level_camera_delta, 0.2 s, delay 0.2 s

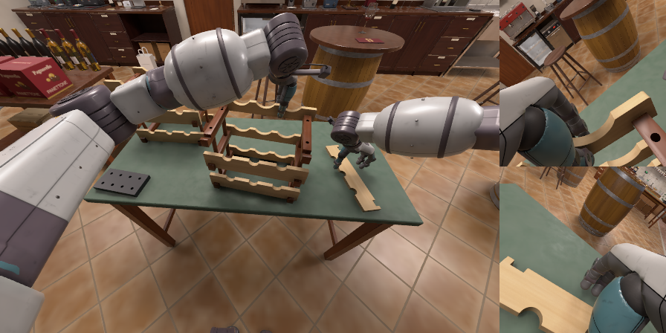R 432 556 480, 2 100 0, 99 -2 12, 86, tips 21 5 153, 30 111 155, 6 111 154. L 114 330 538, -3 100 4, -24 3 -97, 9, tips 21 -41 153, 29 -70 155, 5 -71 155. Base. Head 5 50. Camera 595, 0 77 64, 100 0 0

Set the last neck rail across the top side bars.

R499519500500500500486t500507500i500492500m500492500 L500498500500500500503t500502499i500498500m500498500 B500500500 E500500
